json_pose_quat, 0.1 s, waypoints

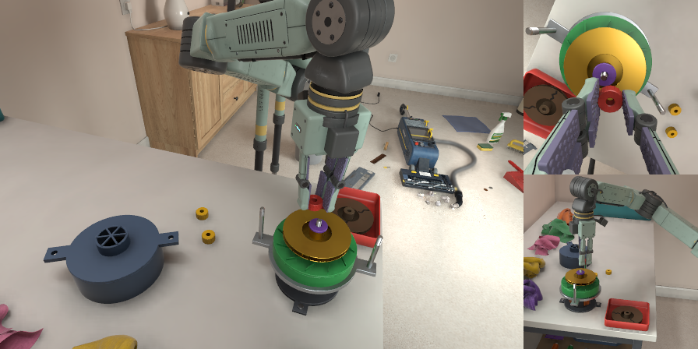R 730 149 184, -1 0 -100, 56 -83 0, 23. Base. Camera 1104 176 489, -77 -23 -59, -32 95 4
{"arm": {"position": [0.730, 0.149, 0.184], "rotation": [0.000, 0.956, 0.294, -0.004], "gripper": 0.023}, "base": [0.000, 0.000, 0.000]}

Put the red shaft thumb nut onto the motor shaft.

{"arm": {"position": [0.736, 0.158, 0.178], "rotation": [-0.001, 0.954, 0.301, 0.000], "gripper": 0.020}, "base": [0.000, -0.001, -0.001]}
